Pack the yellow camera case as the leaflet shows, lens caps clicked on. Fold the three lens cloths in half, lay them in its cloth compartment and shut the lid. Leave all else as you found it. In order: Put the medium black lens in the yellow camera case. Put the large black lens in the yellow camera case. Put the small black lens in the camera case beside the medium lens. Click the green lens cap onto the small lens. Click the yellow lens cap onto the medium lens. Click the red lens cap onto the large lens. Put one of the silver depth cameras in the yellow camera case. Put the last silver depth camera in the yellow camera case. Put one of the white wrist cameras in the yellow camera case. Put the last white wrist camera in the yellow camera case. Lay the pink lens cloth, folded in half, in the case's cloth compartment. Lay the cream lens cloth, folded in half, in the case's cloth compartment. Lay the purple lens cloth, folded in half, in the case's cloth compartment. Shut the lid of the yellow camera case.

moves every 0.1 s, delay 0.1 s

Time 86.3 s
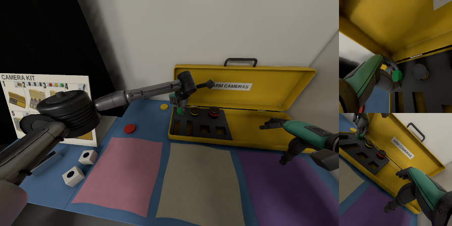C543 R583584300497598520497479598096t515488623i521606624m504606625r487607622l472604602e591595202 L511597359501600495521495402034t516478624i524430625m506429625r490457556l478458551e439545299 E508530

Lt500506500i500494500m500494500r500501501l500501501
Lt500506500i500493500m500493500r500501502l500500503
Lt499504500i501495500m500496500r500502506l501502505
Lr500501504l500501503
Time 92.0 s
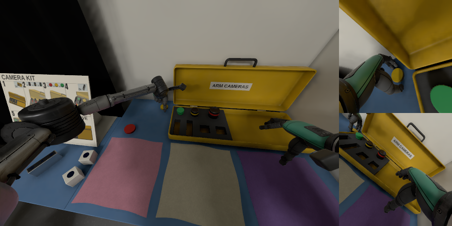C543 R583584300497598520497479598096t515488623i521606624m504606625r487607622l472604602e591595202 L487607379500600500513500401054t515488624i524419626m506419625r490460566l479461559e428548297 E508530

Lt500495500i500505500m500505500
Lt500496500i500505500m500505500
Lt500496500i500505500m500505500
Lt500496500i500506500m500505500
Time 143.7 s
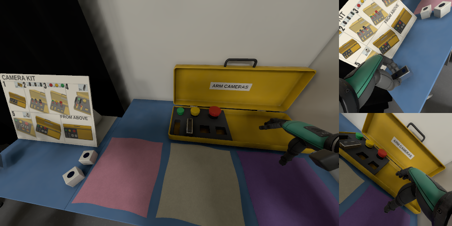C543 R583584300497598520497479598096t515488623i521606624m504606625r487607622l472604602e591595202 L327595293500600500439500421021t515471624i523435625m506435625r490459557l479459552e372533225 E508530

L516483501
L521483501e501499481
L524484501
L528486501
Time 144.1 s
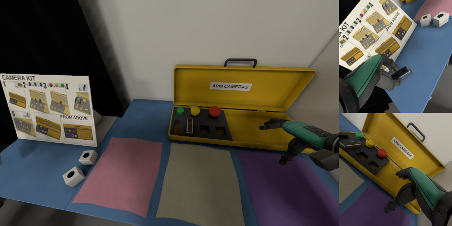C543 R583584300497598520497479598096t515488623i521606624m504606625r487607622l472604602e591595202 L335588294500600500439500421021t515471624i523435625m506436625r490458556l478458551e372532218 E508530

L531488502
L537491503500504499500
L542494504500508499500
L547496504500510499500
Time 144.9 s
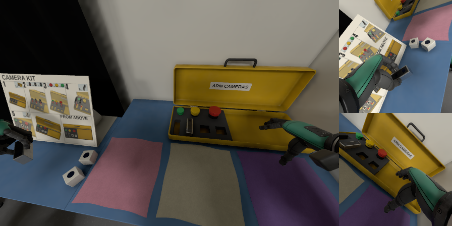C543 R583584300497598520497479598096t515488623i521606624m504606625r487607622l472604602e591595202 L370583298499600500425500434021t515471624i523435625m506436625r490458556l478458551e375529207 E508530

L551499505500510499500
L551499506500510500500e498503506
L551498505500510500500
L551498505500511499500
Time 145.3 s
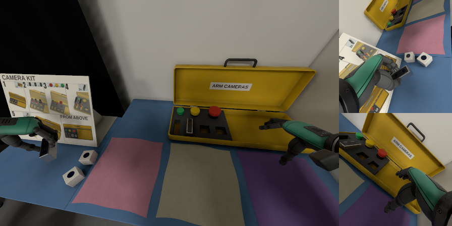C543 R583584300497598520497479598096t515488623i521606624m504606625r487607622l472604602e591595202 L391583300499600500416499446021t515471624i523435625m506436625r490458556l478458551e374529207 E508530

L551499505500511499500
L551500506500510500500
L550499508500510500500
L549499510500510499500
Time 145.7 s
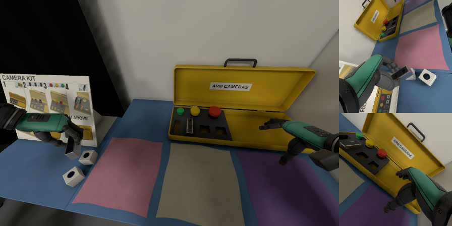C543 R583585300497598520497479598096t515488623i521606624m504606625r487607622l472604602e591595202 L413583303499600500409499459021t515471624i523435625m506436625r490458556l478458551e373530214 E508530

L549499513501509499500
L548500515501508500500
L548499516501509500500
L548500516501509500500
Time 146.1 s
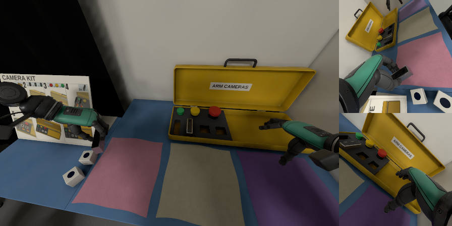C543 R583584300497598520497479598096t515488623i521606624m504606625r487607622l472604602e591595202 L433583309500600500404500472021t515471624i523435625m506436625r490458556l478458551e372531229 E508530

L548500517501509500500
L548500517500508500500
L548499516500508500500t501478492r499499499
L548499516501509500500e519505546
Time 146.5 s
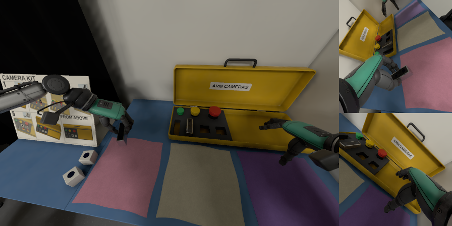C543 R583584300497598520497479598096t515488623i521606624m504606625r487607622l472604602e591595202 L456583317500600500401500486021t515471624i523435625m506436625r490458556l478458551e377535255 E508530

L547499517501509499500e523503545
L547499517501509499500e527503544
L548500516501509500500e531504542
L548500516501509500500e533503539
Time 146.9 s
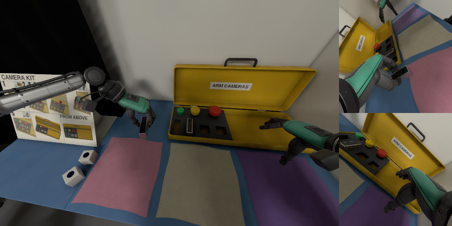C543 R583584300497598520497479598096t515488623i521606624m504606625r487607622l472604602e591595202 L474583323500600501400500498020t515471624i523435625m506435625r490457556l478458551e385535269 E508530

L547499516501508500500
L544501515501508500500
L541502515501508499500
L533505513501505499500
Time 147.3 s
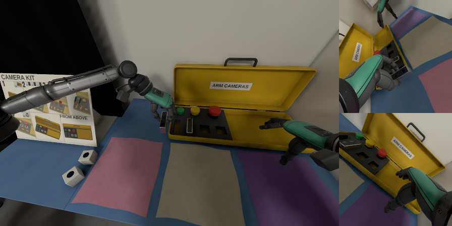C543 R583584300497598520497479598096t515488623i521606624m504606625r487607622l472604602e591595202 L495584331500600501401500512020t515471624i523435625m506435625r490457556l478458551e404537288 E508530

L526507512
L518509510
L513511508
L508511505e509502504
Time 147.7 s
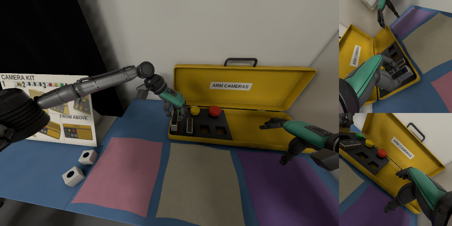C543 R583584300497598520497479598096t515488623i521606624m504606625r487607622l472604602e591595202 L503587335500600501401500513020t515471624i523435625m506435625r490457556l478458551e412539292 E508530

L505511503e505501502
L502506502
Lt500479493i499510497
hold
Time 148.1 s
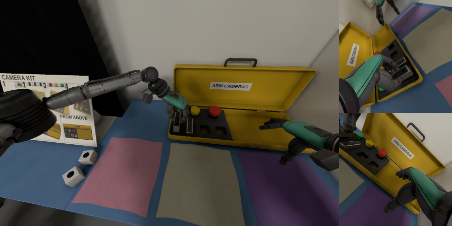C543 R583584300497598520497479598096t515488623i521606624m504606625r487607622l472604602e591595202 L505591336500600502401500513020t515471624i523435625m506435625r490457556l478458551e415540294 E508530

hold
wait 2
L499499499
hold
hold
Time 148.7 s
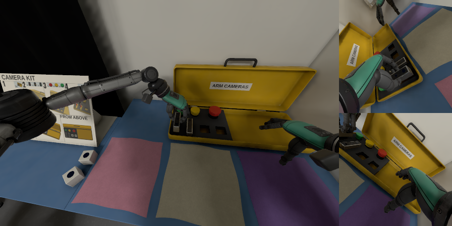C543 R583584300497598520497479598096t515488623i521606624m504606625r487607622l472604602e591595202 L505591336501600502401500513021t514471624i523435625m506435625r490457556l478458551e414540293 E508530

hold
L500501500499500499500
L499503500499500497500
L499506500
L499507500
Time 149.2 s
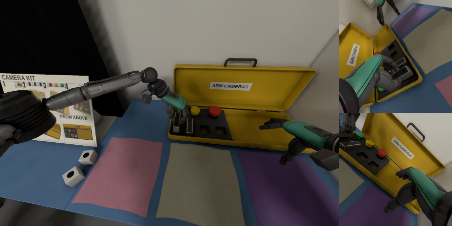C543 R583584300497598520497479598096t515488623i521606624m504606625r487607622l472604602e591595202 L505591336502600501401502513021t514471624i523435625m506435625r490457556l478458551e414541293 E508530

L500506500
L500506499
L500505499
L500505500t502479494
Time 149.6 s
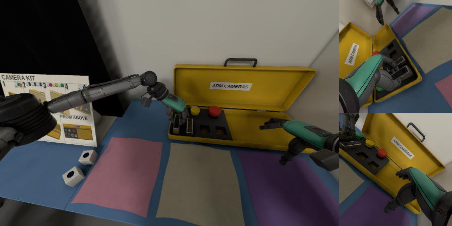C543 R583584300497598520497479598096t515488623i521606624m504606625r487607622l472604602e591595202 L505594336503600501401503513021t514471624i523435625m506435625r490457556l478458551e414543293 E508530

L500506500
L500507500
L500507500
L500506500
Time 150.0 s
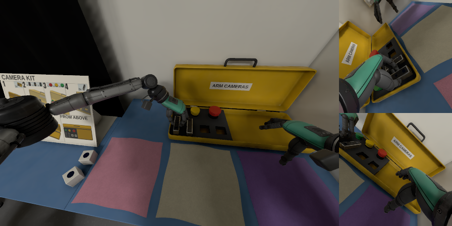C543 R583584300497598520497479598096t515488623i521606624m504606625r487607622l472604602e591595202 L505597336503600501401503513021t515471624i523435625m506436625r490457556l478458551e414544293 E508530

L500504500
hold
hold
hold
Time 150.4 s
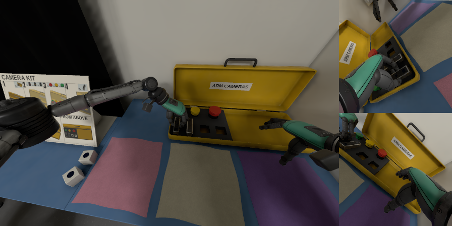C543 R583584300497598520497479598096t515488623i521606624m504606625r487607622l472604602e591595202 L505599336503600501401503513021t515471624i523435625m506436625r490457556l478458551e414545293 E508530

Lt501489497i500505499m500506498
Lt501500500i500501500m500501500
Lt500501500i500499500m500499500
Lt500501500i500498500m500498500
Lt499501500i500497500m500498500
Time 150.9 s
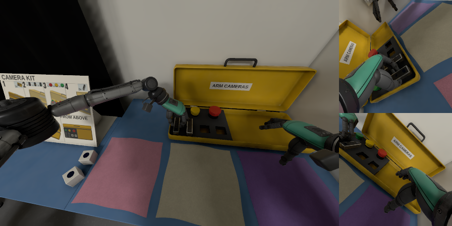C543 R583584300497598520497479598096t515488623i521606624m504606625r487607622l472604602e591595202 L505599336503600501401503513024t515473625i524434626m506434626r490457556l478458551e414545293 E508530

Lt500502500i500497500m500497500
Lt500503500
Li500499500r500502502l500501502
Lr500501504l500501503
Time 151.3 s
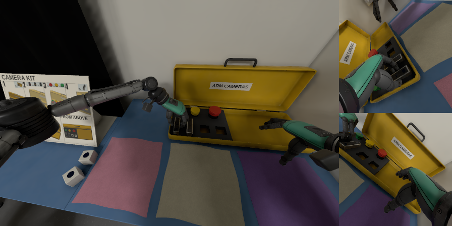C543 R583584300497598520497479598096t515488623i521606624m504606625r487607622l472604602e591595202 L505599336503600501401503513029t515476625i524431626m506431626r490457556l478458551e414545293 E508530

Lr501503505l501502506
Lt500499500r500501506l500501504
Lr500500504
Lr500500504l500500502
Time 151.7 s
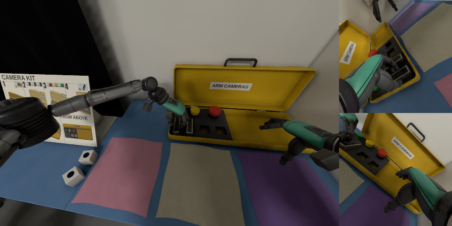C543 R583584300497598520497479598096t515488623i521606624m504606625r487607622l472604602e591595202 L505599336503600501401503513030t515476625i524431626m506431626r490460562l478460556e414545293 E508530

Lr500500502
Lr500500502
L500496500l501500501
L500490500r500500501l501500501
L498485498
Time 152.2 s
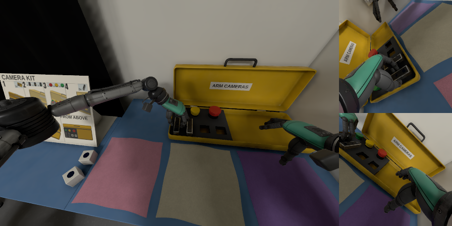C543 R583584300497598520497479598096t515488623i521606624m504606625r487607622l472604602e591595202 L505599336503600501401503513029t515475625i524431626m506431626r490459565l478460558e414545293 E508530

L495483496l500500501
L490482493t500505500i500496500m500496500l500501501
L483482489t500510500i500490500m500490500e482489492
L476483485t500515500i500485500m500485500
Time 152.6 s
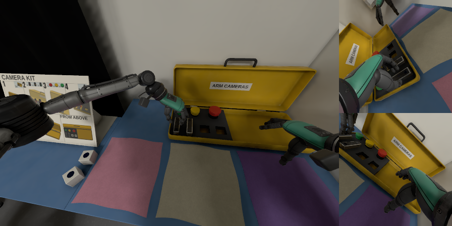C543 R583584300497598520497479598096t515488623i521606624m504606625r487607622l472604602e591595202 L502591334503600501401503513033t515477625i524429626m506429626r490460566l478461559e409541291 E508530

L471484481
L466488479499503500500
L462492478499507501500
L459496477499509501500i500499500
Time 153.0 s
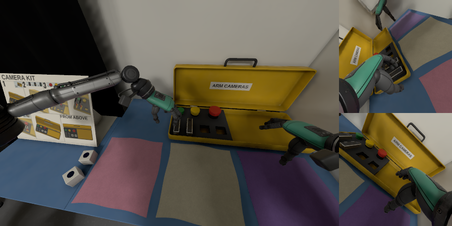C543 R583584300497598521497479598096t515488623i521606624m504606625r487607622l472604602e591595202 L491585327503600501401503514059t515490625i524416626m506416626r490460566l478461559e400539285 E508530

L457499476499510501500
L456501475499510500500e473495470
L456501475499510500500
L456500476499510501500
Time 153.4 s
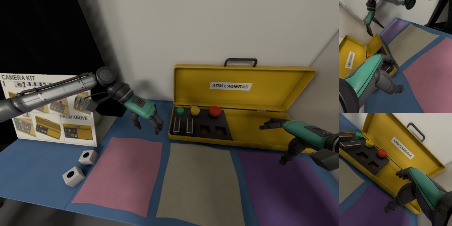C543 R583584300497598520497479598096t515488623i521606624m504606625r487607622l472604602e591595202 L473585317503600501404502527061t515491625i524415626m506415626r490460566l478461559e388538273 E508530

L456501475499510501500
L455501476500510501500
L455501476500510501500
L456501475499510501500
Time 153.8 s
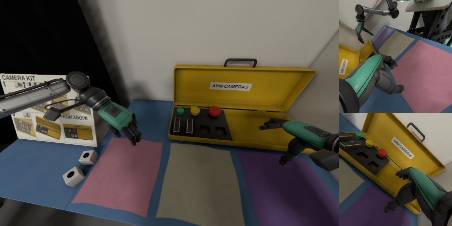C543 R583585300497598520497479598096t515488623i521606624m504606625r487607622l472604602e591595202 L455585307502600501408501540061t515491625i524415626m506415626r490460566l478461559e379536258 E508530

L456501475499510501500
L455501476499511501500
L455501476499511501500
L457501476499510500500
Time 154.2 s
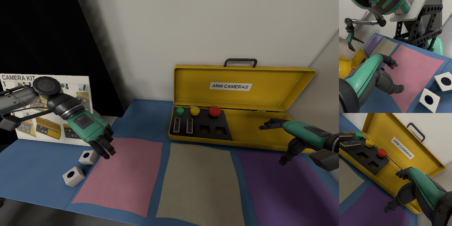C543 R583584300497598520497479598096t515488623i521606624m504606625r487607622l472604602e591595202 L437585296501600501415500553061t515491625i524415626m506415626r490460566l478461559e373533244 E508530

L459502478499510500500
L464505481499508501500e497499475
L469507485e499499479
L476509488
